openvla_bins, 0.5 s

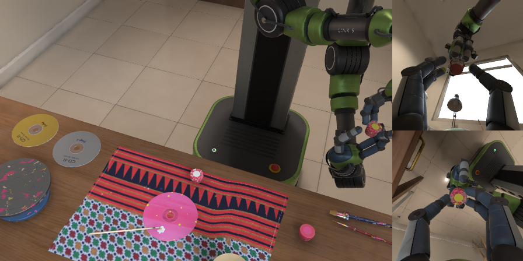R 411 -9 808, -12 54 83, -36 -81 47, 24, tips 0 -21 146, 12 21 147, -12 20 147. L 404 4 834, 14 -56 -82, -99 -4 -14, 42, tips 0 30 146, 12 -29 147, -12 -29 147. Camera 702, 1 -68 -73

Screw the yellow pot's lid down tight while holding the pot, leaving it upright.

128 128 128 128 128 128 19 128 128 128 128 128 128 128 128 128 129 128 128 128 128 128 45 128 122 128 128 135 128 128 134 128
